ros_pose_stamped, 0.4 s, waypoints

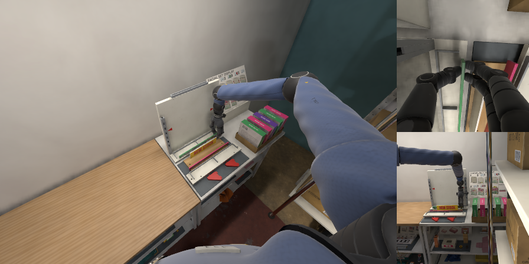R 884 -315 907, -2 0 -100, -90 -43 2, 1, tips 0 -12 176, 15 11 178, -15 11 178. Base. Camera 138 -24 1748, 68 -14 -72, -20 -98 0
pose: {position: {x: 0.8836, y: -0.3148, z: 0.9066}, orientation: {x: 0.846, y: -0.534, z: -0.011, w: 0.004}}
gripper: {position: 0.0008}
thumb: {thumb_x: 0.0000, thumb_y: -0.0123, thumb_z: 0.1758}
index: {index_x: 0.0152, index_y: 0.0109, index_z: 0.1775}
middle: {middle_x: -0.0152, middle_y: 0.0111, middle_z: 0.1776}
base: {forward: 0.0000, left: 0.0000, turn_left: 0.000}

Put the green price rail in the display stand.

pose: {position: {x: 0.8843, y: -0.3158, z: 0.8987}, orientation: {x: 0.848, y: -0.530, z: -0.015, w: 0.001}}
gripper: {position: 0.0000}
thumb: {thumb_x: 0.0000, thumb_y: 0.0092, thumb_z: 0.1646}
index: {index_x: 0.0152, index_y: -0.0058, index_z: 0.1702}
middle: {middle_x: -0.0152, middle_y: -0.0067, middle_z: 0.1688}
base: {forward: 0.0000, left: 0.0000, turn_left: -0.001}
